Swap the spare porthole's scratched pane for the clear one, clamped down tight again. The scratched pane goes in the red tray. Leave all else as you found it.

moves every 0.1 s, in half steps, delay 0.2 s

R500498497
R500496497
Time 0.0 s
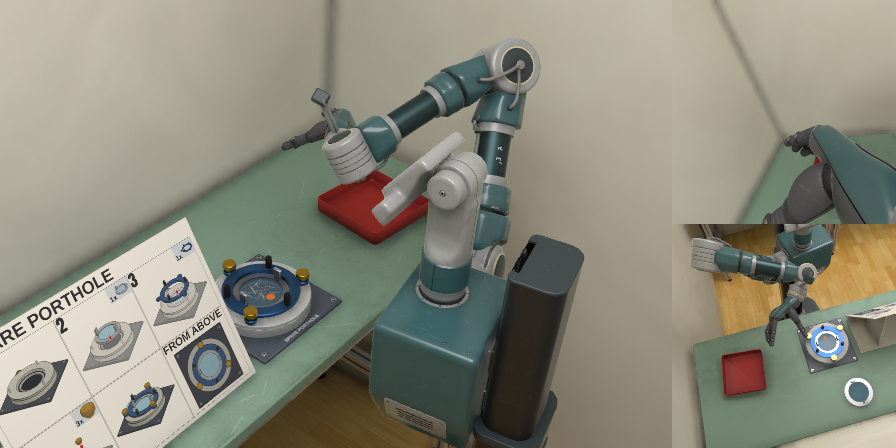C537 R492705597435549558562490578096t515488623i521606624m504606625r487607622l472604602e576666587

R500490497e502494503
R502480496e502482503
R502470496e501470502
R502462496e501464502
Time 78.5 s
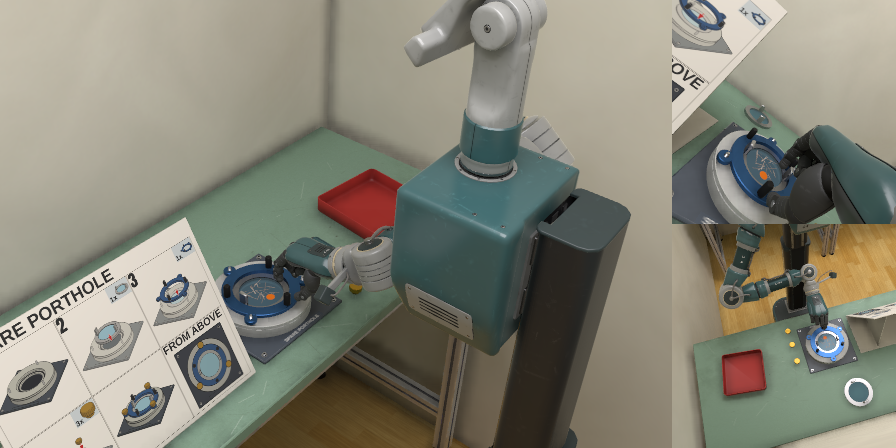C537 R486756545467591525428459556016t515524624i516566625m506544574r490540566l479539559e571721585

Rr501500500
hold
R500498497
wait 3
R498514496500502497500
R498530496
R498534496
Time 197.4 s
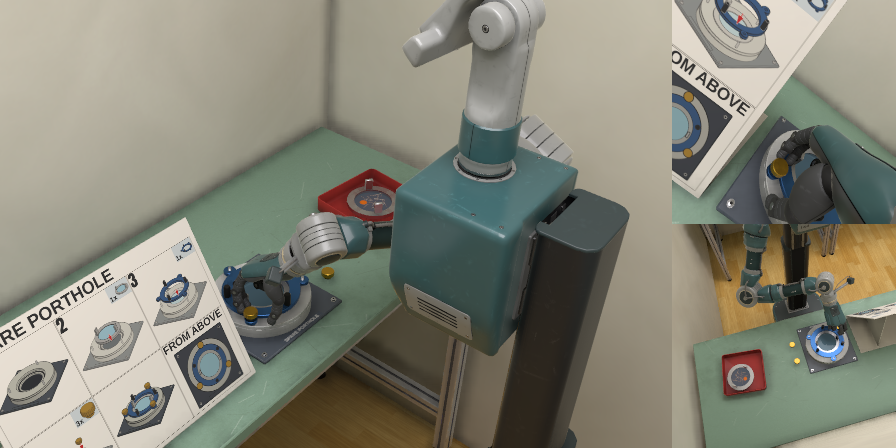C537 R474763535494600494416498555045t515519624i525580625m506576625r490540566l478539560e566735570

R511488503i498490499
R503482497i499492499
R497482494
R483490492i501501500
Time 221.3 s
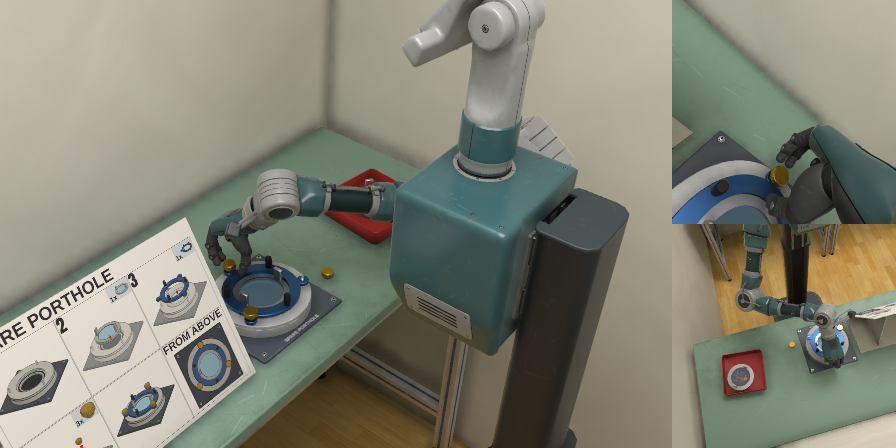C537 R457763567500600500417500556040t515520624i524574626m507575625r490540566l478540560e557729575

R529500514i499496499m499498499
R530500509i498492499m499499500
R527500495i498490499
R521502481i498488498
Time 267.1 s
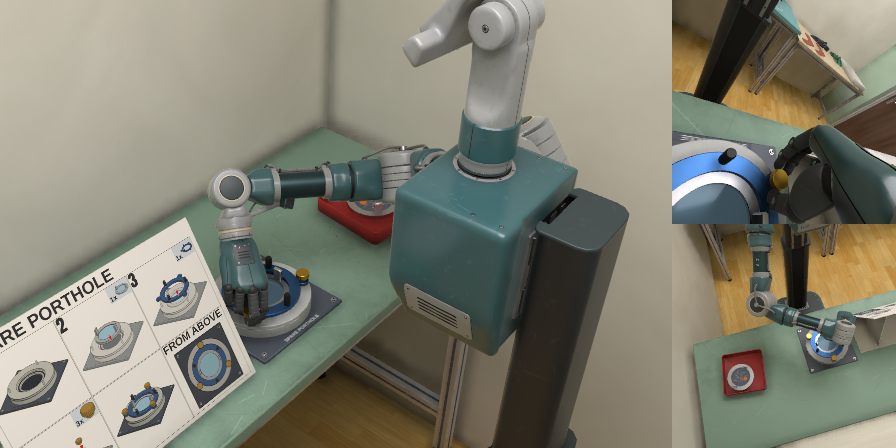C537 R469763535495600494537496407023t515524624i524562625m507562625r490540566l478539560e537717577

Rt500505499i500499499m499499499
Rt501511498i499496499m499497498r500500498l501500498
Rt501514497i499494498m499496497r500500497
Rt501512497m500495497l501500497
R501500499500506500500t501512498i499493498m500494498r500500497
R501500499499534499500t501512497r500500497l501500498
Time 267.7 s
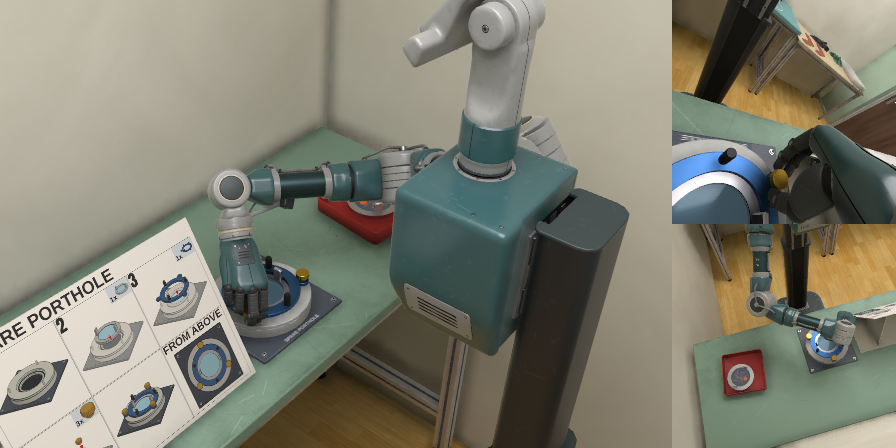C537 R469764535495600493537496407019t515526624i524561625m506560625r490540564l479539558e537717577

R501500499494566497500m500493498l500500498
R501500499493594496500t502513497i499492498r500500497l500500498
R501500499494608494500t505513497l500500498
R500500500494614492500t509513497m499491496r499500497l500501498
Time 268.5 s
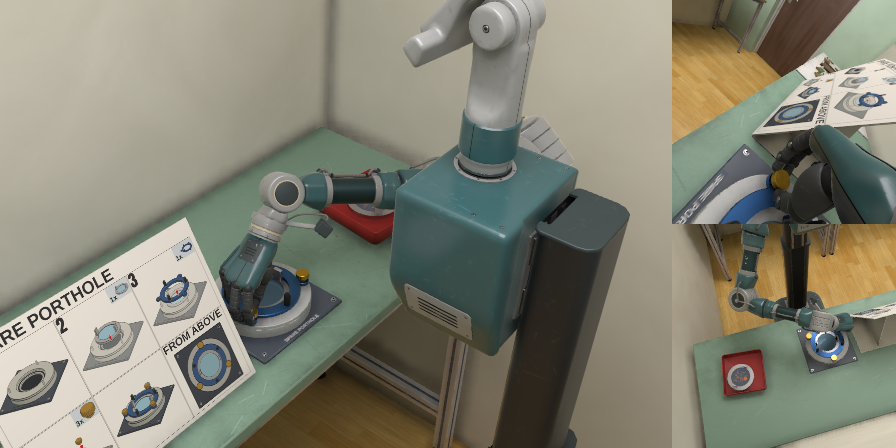C537 R469763535495600493434492425018t510528624i525559625m506562626r490541558l479540552e565726580

R499502501494616494500
R499502507496618493500t502509497i498497498m499489495r500501499l500501499
R502502507496616493500t498507498i499499499m499487494r500501499
R504502510497606492500t496505499m499487495
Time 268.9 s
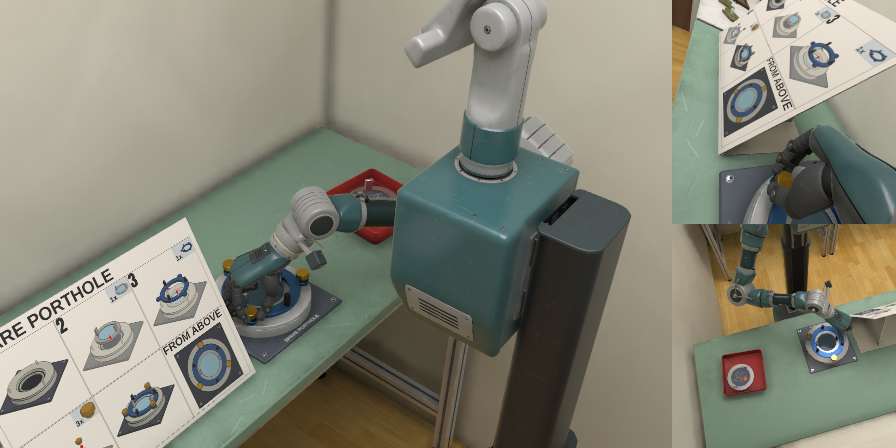C537 R469763533495600492400494495012t520533623i523555624m506564626r490542557l478541551e570738567

R506502511497588492500i500501501m499488496r500501499
R507502510500554494500m500488495
R510502510i500501500
Rt499506498
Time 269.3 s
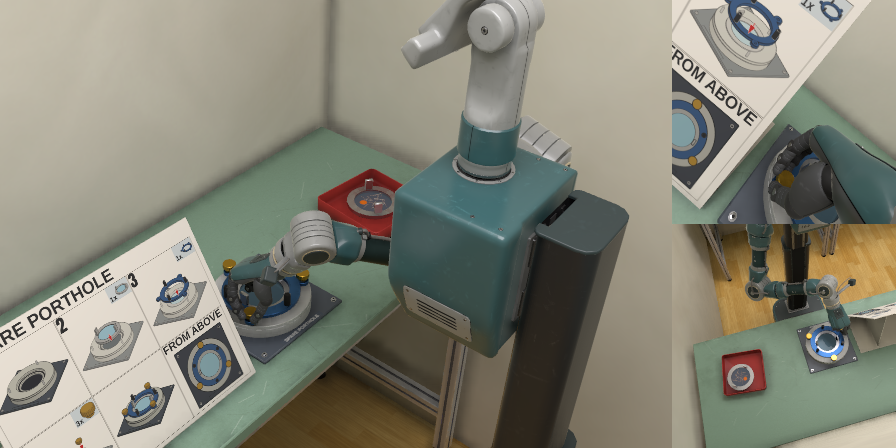C537 R468763533493599491418499557012t517533623i523554624m507565627r490543556l478542551e565747549

hold
Rt499504499m498490496
Rt500501500m499497499
Rt500499500i500501500m500501500
Rt500499500m500501500
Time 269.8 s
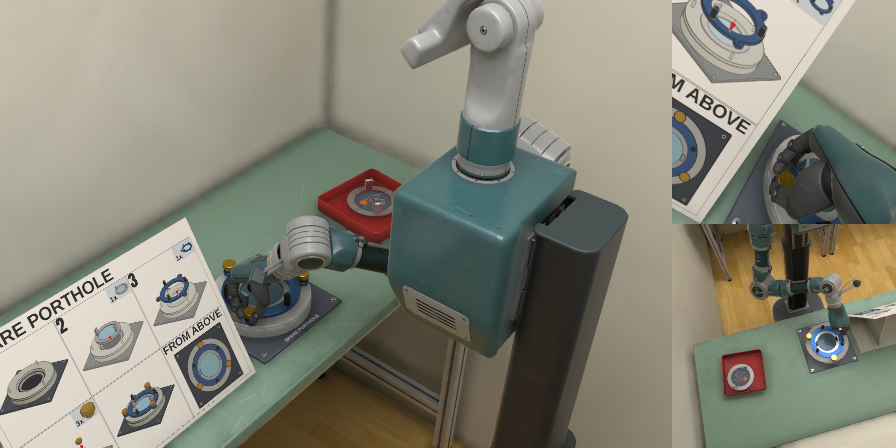C537 R468763533493599492420499561014t517532623i523556624m509566627r490543556l478542551e564747549

Rt499498500i500502500m499501500
Rt499497500i500502500m499502500
Rt499494500i500507500m499505499r500499501l500499501
Rt499489500i500515500m499510498r500499502
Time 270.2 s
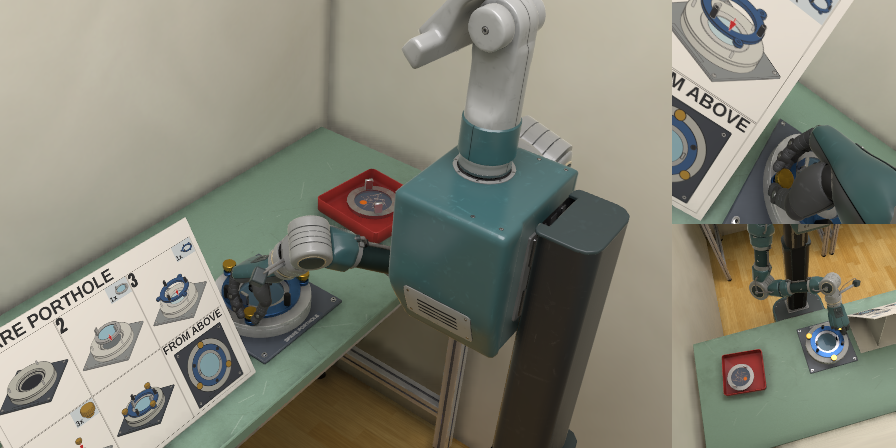C537 R468763533493599492420499561019t517530623i524560624m510568627r490543556l478542551e565747549

Rt499491501i500515500m498509498r500498506l501498505
Rt499495501i499510501m497506499r500499504l501499504
Ri500502501m498499500l501498504
Ri500498500r500500502l501499503
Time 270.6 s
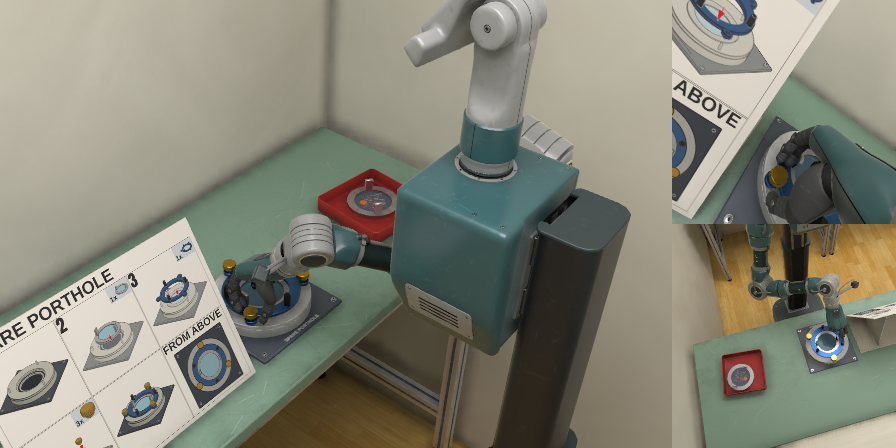C537 R470763535494600493421500561043t516520624i524577625m507578625r490541561l479540555e565747549

Rm500497501
Rm500498500r500500502l500500502
R500496497r500500502
R501484496r500500502l500500501
R500464497r500500502
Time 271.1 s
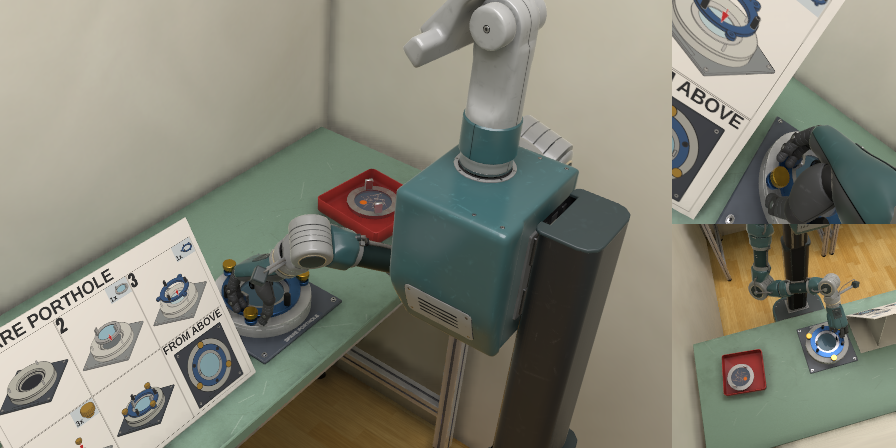C537 R469763535494600493421500561040t516520625i524575625m506575625r490541563l479539558e565747549

R501440496506500506500
R503426500512500514500
R510430521519498521500
R515442548523496525500
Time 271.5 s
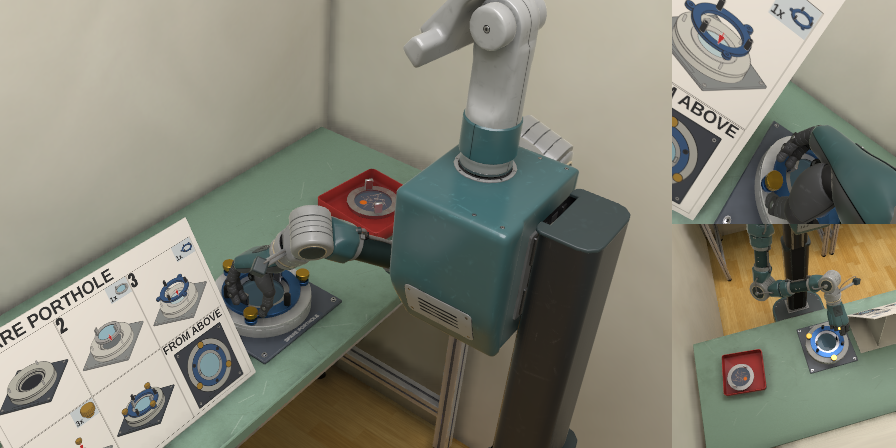C537 R469755535491600495421496561040t516520625i524575625m506574625r490541565l479539559e562746550

R520458575525496526500
R522472590525498529500e588472562
R525480599525498529500
R523482600525496529500l500500501
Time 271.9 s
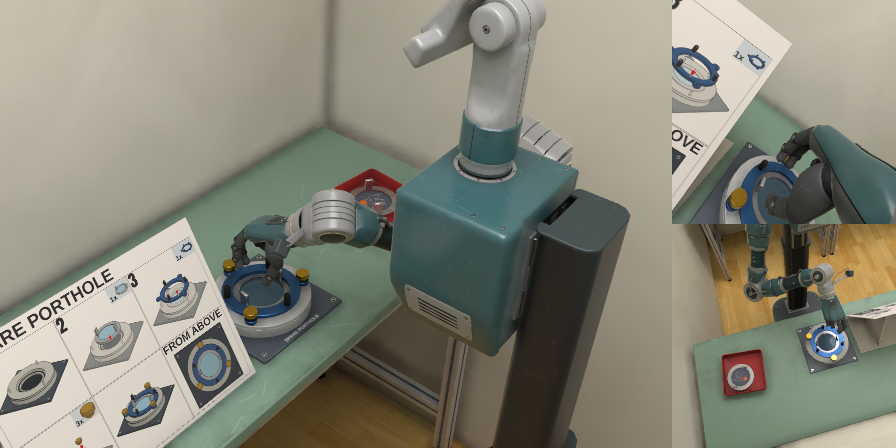C537 R471744544476597508422476558040t516520625i524575625m506574625r490541565l479539559e568744557

R523482597523496528500
R522484596525498526500
R520484586523498525500
R519486579520498522500e567462517
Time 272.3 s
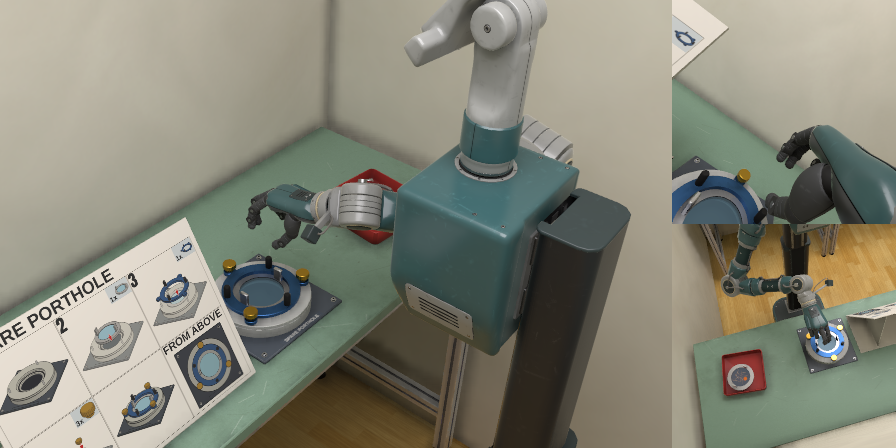C537 R475740566457587523428452550040t516520625i524575625m506574625r490541565l479539560e589736568

R516488570517498522500e554470510
R514490563516498518500
R512492553513498515500
R511492544512498514500
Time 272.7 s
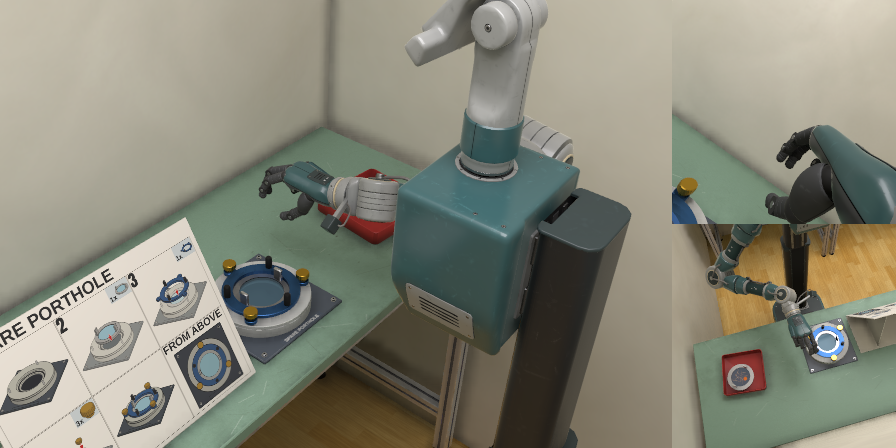C537 R478737584443575534437434541040t516520625i524575625m506574625r490541565l479539560e602729572

R509494534509500511500
R506494525507500507500
R502496513504500504500
hold
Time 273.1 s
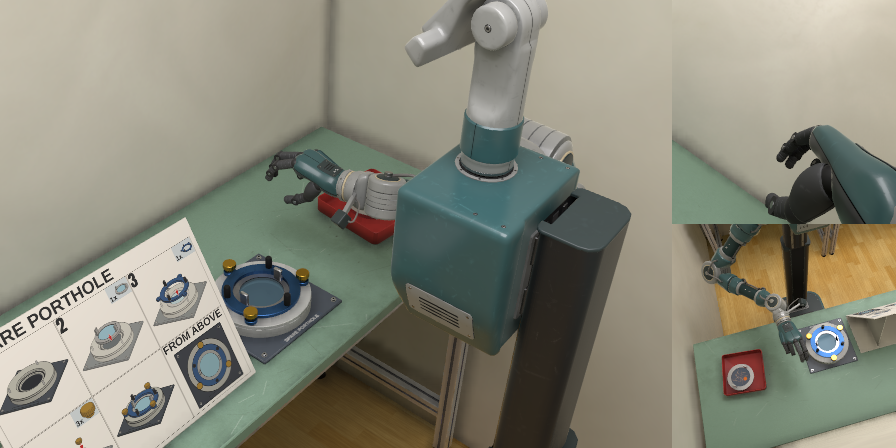C537 R480735594436566538444425535040t516520625i524575625m506574625r490541565l479539560e607728570

hold
hold
hold
hold
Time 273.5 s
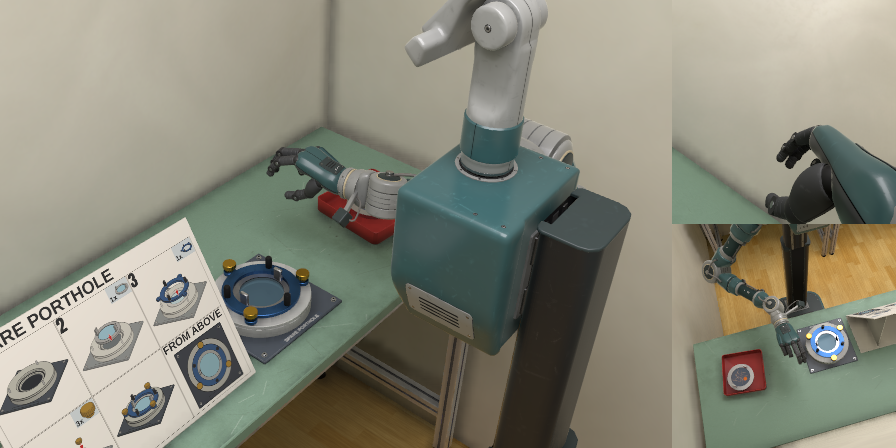C537 R480735596434564539445424534040t516520625i524575625m506574625r490541565l479539560e608728569

hold
hold
hold
hold
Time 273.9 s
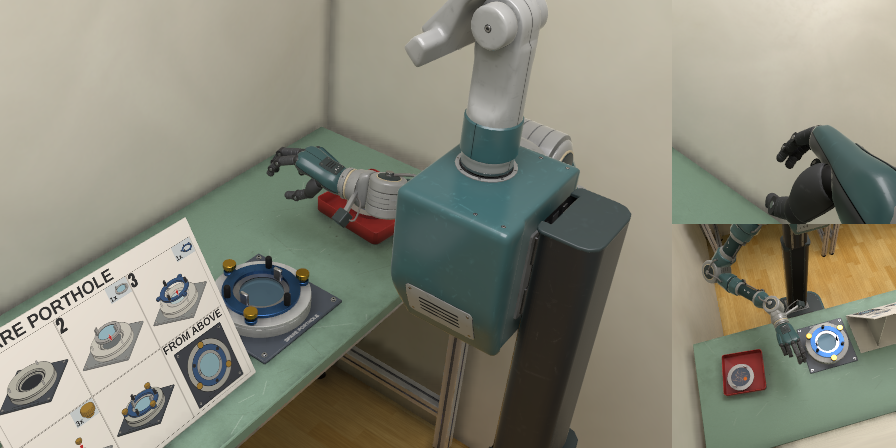C537 R480735596434564539445424534040t516520625i524575625m506574625r490541565l479539560e608728569

hold
hold
hold
hold
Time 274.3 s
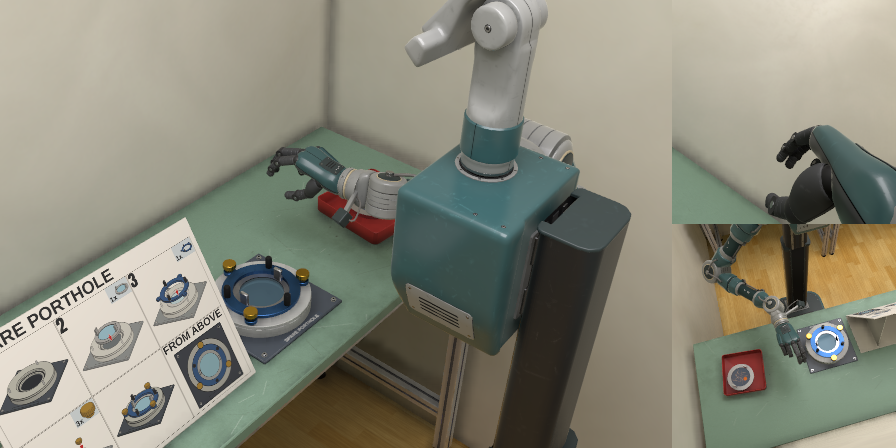C537 R480735596434564539445424534040t516520625i524575625m506574625r490541565l479539560e608728569

done
